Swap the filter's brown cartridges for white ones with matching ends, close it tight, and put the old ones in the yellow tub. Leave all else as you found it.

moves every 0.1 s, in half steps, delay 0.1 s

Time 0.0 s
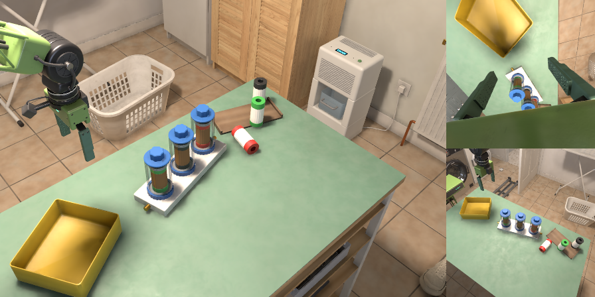C544 R420697452500600500433500574104e353577377

hold
R500496500
R500482500e500482500
R500464500e500464500
R500452500e498456499
R500452500e497458498
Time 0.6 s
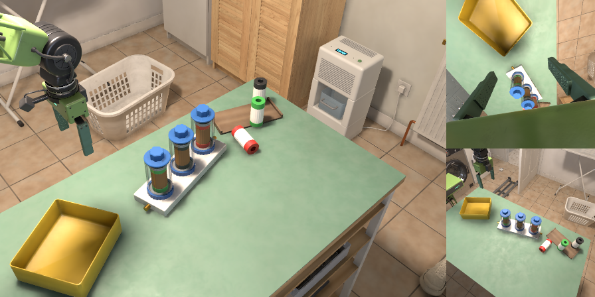C544 R420690452500600500433500574104e353571377

R500458500e498460499
R500460500e500460500
R500464500e502460501
R500476500e504466505
hold
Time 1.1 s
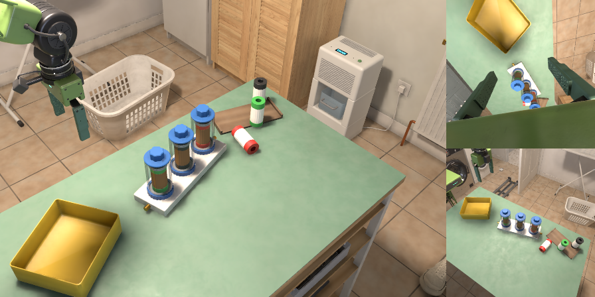C544 R420680452500600500433500574104e353560377

hold
hold
hold
hold
R532510528500502500460
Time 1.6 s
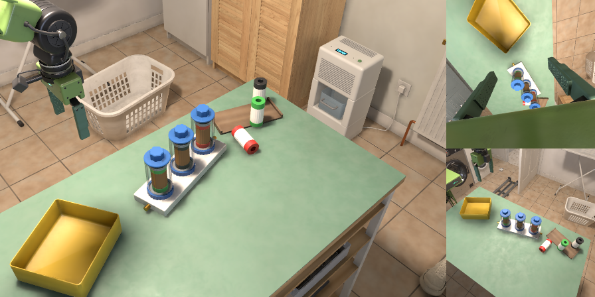C544 R420680452500600500433500574104e353560377

R565522558500504500460
R579530572500506500460
R574524566500506500470
R574522566501506498500
R578528571501506498500
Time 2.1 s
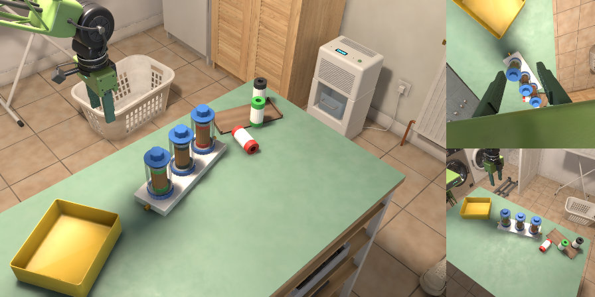C544 R439687470500600500437500577058e370571394

R573526568500506500500
R573524568500506500500
R577528568501506498500
R575526567501506498500
R574526569501506498500
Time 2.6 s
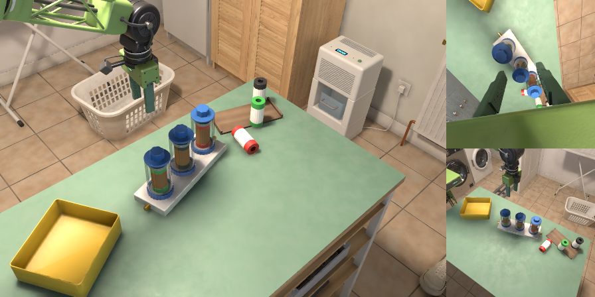C544 R460694489500600499441500581058e387587411

R574526569501504498500
R575526567501504498500
R575526567503506499500
R575526567503506499500
R574528566501506498500
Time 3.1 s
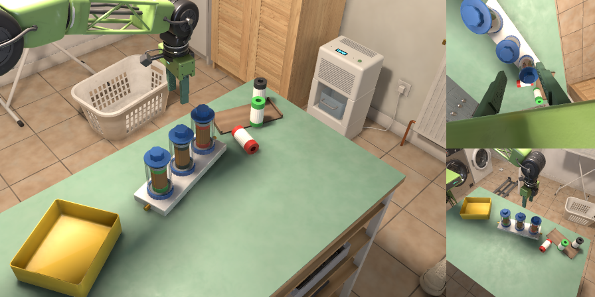C544 R481701508500600500446500584058e403610426

R565538560500506500500
R554546548500504500500
R533530527501502498500
R511508509
hold
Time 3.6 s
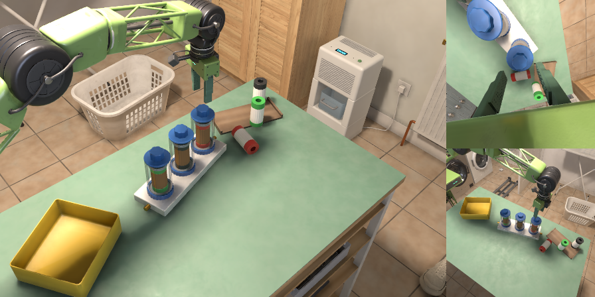C544 R492708518500600500448500586058e413628436

hold
R500502500
hold
R500516500
R501546498
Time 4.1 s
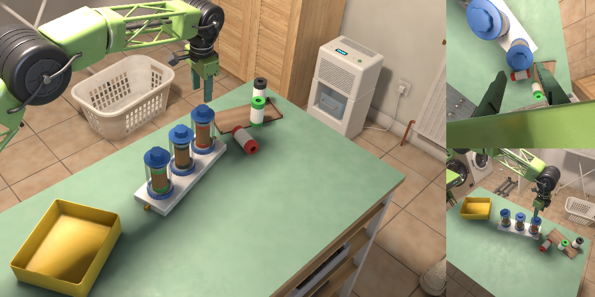C544 R492710518500600500448500586058e413628436

R502566497
R504570498
R501554498
R501526498
hold
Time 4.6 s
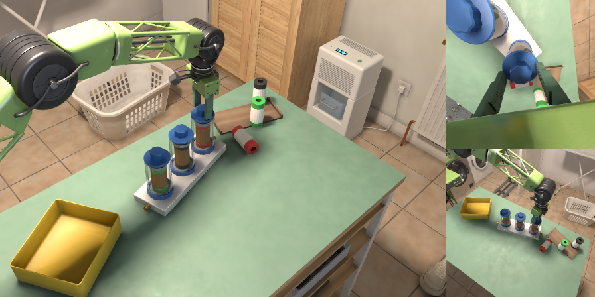C544 R493724517500600500448500586058e415632437

R500498500
R499502502500500500472
hold
R500498500
hold
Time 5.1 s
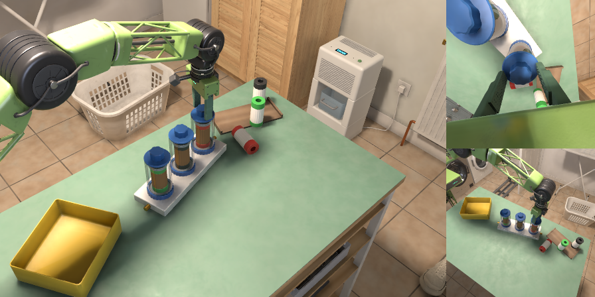C544 R493724517500600500448500586058e415632437

hold
hold
hold
hold
hold
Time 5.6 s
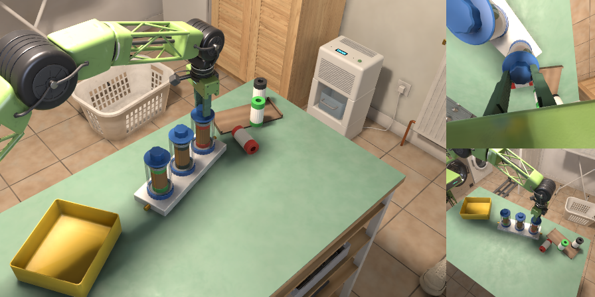C544 R493724517500600500448500586036e415632437

hold
R500500500500500500490
hold
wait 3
R500500500500466500500
R500500500500432500500
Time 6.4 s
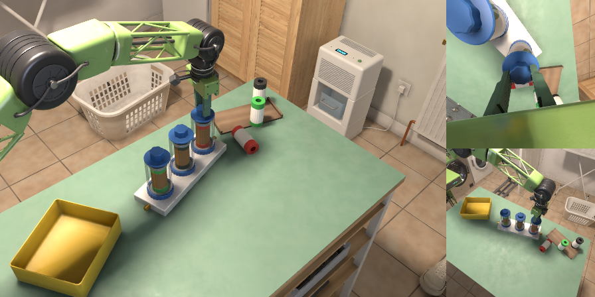C544 R493724517500600500445500584036e415632437

R500500500500420500500
R500500500500418500500
R500500500500418500500
R500500500500418500500
R500500500500420500500
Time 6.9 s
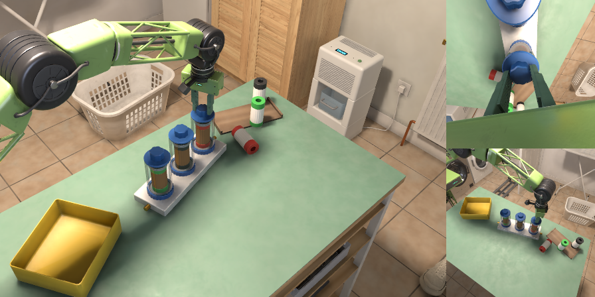C544 R493724517500600500403500523036e415632437

R500500500500420500500
R500500500500420500500
R500500500500420500500
R500500500500420500500
R498500499500420500500
